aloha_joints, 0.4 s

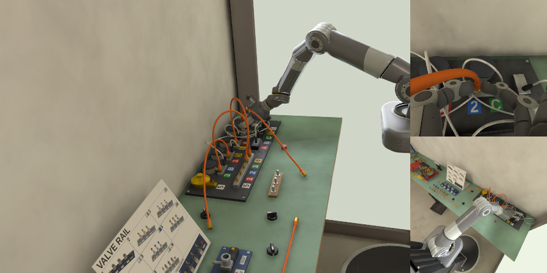R joints 17 61 -13 87 -35 -30 135, 805 -304 82, 76 -13 -64, -14 -99 4, 9, tips 0 -19 159, 30 126 155, 0 13 162, -30 125 157. Torso joints 879. Base. Camera 273 1548 1019, 33 -82 -46, -94 -32 -12
[0.304, 1.070, -0.220, 1.527, -0.614, -0.527, 2.352, 0.06, 0.000, -0.019, 0.159, 0.030, 0.126, 0.155, 0.000, 0.013, 0.162, -0.030, 0.125, 0.157, 0.879, 0.000, 0.000, 0.000]

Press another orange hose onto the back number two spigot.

[0.145, 1.145, -0.357, 1.489, -0.286, -0.452, 2.244, 0.00, 0.000, 0.009, 0.138, 0.030, 0.126, 0.155, 0.000, -0.029, 0.125, -0.030, 0.127, 0.156, 0.879, 0.000, 0.000, 0.000]
